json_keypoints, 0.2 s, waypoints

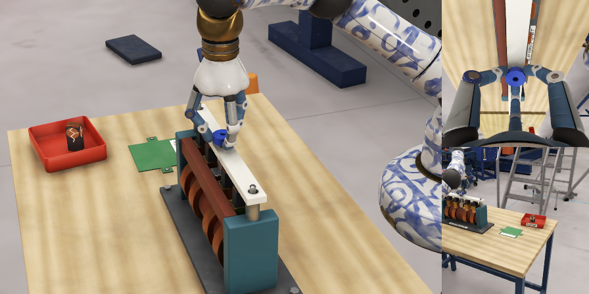R 574 46 224, -1 1 -100, -88 47 1, 31, tips 0 -23 146, 20 12 146, -20 12 146. Camera 897 1100 832, -25 -83 -50, -95 30 -1
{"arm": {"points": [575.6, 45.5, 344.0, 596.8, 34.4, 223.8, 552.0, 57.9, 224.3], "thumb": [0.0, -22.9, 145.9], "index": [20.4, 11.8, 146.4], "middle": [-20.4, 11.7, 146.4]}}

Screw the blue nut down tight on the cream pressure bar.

{"arm": {"points": [575.3, 46.1, 344.7, 584.3, 31.4, 224.6, 564.9, 61.0, 224.8], "thumb": [0.0, -10.9, 140.9], "index": [2.4, 1.8, 137.4], "middle": [-3.3, 1.7, 137.4]}}
